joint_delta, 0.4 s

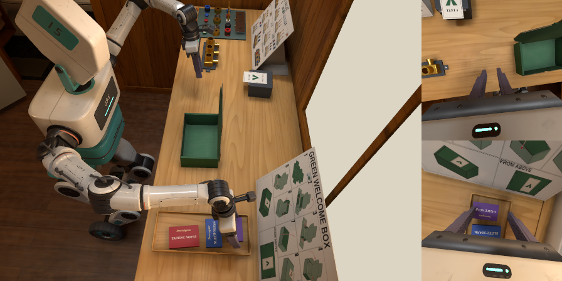R joints 113 34 -122 52 -70 72 6, 668 -369 57, 28 -4 -96, 11 -99 8, 96. L joints 145 49 -123 99 -59 86 46, 461 261 183, 18 -7 -98, 7 -99 9, 30. Torso joints 246. Base. Camera 595 -702 1029, -4 58 -81, 99 11 2

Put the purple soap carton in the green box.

R493504469503503469492500 L500500500500500499500500 B500500500
